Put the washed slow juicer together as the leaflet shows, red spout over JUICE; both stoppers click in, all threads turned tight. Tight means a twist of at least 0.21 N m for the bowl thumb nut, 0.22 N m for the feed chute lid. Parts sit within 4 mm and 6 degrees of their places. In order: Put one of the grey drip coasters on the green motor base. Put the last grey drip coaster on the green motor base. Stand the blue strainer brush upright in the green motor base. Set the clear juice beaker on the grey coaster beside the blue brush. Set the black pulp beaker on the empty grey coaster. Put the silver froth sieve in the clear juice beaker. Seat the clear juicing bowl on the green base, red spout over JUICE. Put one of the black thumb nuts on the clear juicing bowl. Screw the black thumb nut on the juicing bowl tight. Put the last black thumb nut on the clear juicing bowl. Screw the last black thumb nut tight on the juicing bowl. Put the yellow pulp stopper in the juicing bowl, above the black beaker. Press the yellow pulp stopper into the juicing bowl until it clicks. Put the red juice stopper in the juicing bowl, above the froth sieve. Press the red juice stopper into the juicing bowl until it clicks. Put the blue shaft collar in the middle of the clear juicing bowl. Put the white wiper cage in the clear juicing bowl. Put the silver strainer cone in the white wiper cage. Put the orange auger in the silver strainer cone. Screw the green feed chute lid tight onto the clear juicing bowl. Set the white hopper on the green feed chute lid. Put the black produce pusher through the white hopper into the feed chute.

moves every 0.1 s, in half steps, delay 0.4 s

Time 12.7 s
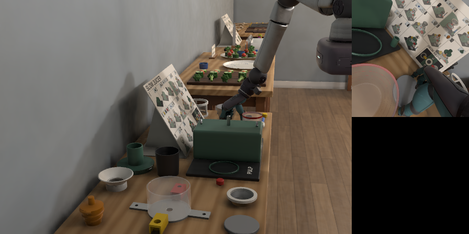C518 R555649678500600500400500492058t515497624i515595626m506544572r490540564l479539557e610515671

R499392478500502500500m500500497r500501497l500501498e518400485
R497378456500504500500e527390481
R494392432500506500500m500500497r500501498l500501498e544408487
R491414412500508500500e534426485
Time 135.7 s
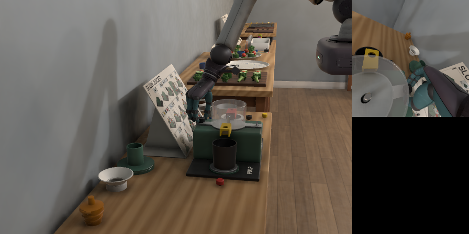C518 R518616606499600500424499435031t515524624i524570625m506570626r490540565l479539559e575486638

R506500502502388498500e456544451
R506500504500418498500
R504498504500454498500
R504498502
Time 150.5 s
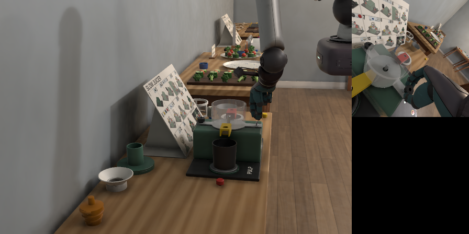C518 R566611593500600500494500600018t516529624i524561625m506564625r490543555l478542551e564475587

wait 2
R500502504
R500506504
R500514504
R500520502
R502522502
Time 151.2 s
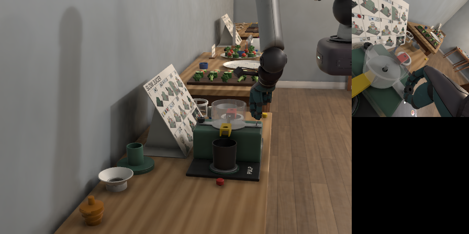C518 R566611593500600500494500600018t516529624i524561625m506564625r490543555l478542551e564475587

R502522502500504500500
R502516504500534500500
R502508504500570500500
R502502504500600500500
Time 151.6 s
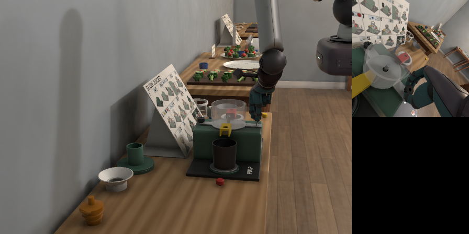C518 R565613593500600500494500600018t516529624i524561625m506564625r490543555l478542551e563477587

R504500504500614500500t502522493i498491498m499490496
R504500504500618500500t502525491i498490497m499488495
R504500504498616500500t503527490i498488496m499487495
R504500502498588500500
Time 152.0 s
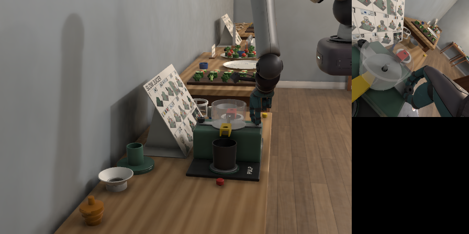C518 R565616594500600500508500600018t515529624i524560625m506563624r490543555l478542551e561480589

hold
Ri497489496m500487494
hold
hold
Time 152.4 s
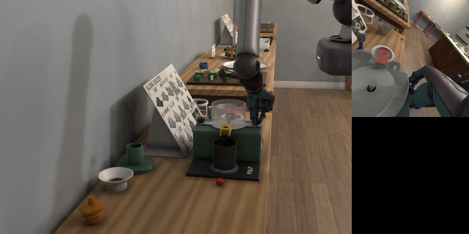C518 R565616594500600501565500576017t514529624i524560625m505563624r490543555l478542551e561483600

hold
Rt502515495i499494498m500493497
Rt500501500i500499500m500499500
Rt500498500i500502500m500502500
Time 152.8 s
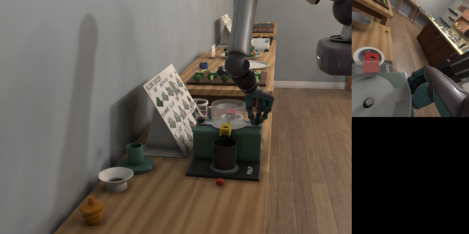C518 R565616594500600500580500560017t514529624i524560625m505563624r490543555l478542551e561484605

Rt500496500i500504500m500504500
Rt500492500i500512500m500509500r500499502l500499501
Rt501481499i501524499m500520500r500498504l500499503
Rt501486500i500518500m501514501r500497505l500499504
Ri499510500r500499506l501498506
Rt500499500i499501500r500499504
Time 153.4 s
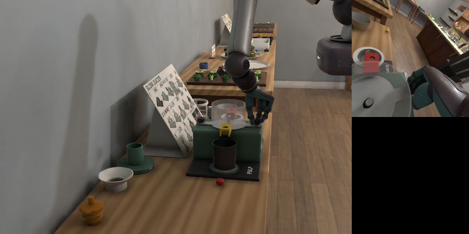C518 R566616594500600500580500560022t514526624i524562625m505566624r490543555l478542551e561484605

Rl500500503
R502500500502494502500r500500502l500500502
R504500500504480506500r500500502
R504502498508466510500r500500502l501499502
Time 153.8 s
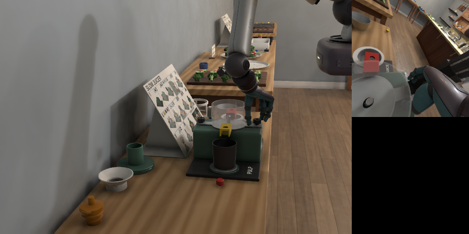C518 R566616594500600500580500560057t515511624i524583625m506582625r490540561l478541555e561484605

R506502498510458512500r500500502
R506502498510454512500
R506502498510452512500
R508500510510458512500
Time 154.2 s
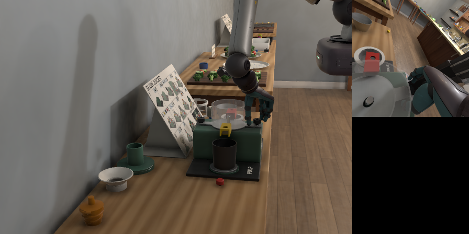C518 R565616594499600501578500562056t515511624i524582625m506582625r490540564l478540559e561483604

R509496536
R512494554
R510494558
R513496548
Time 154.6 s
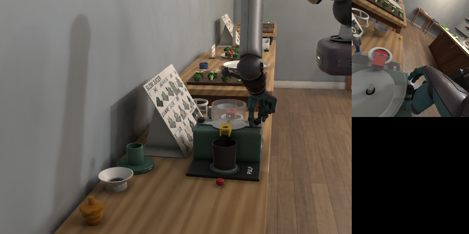C518 R566616594492600505561501579056t515511624i524582625m506582625r490540566l479539560e560482594

R521498537
R529498527t500506500
R536498515t498508500
R540498501t495509500
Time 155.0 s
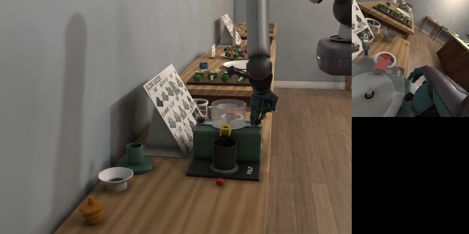C518 R567616600488599507551500586058t515509624i524582625m506582625r490540566l479539560e561480592

R540500487t491509500
R531500473t489504500
R517502465t488499500
R501502464t491495500
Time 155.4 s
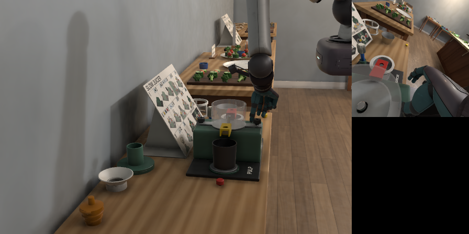C518 R569616605488599507552500586060t522507624i524582625m506582625r490540566l479539560e562479594

R487502466t495492500
R477500475t499492500
R470500489t502492500
R468498501t505492501
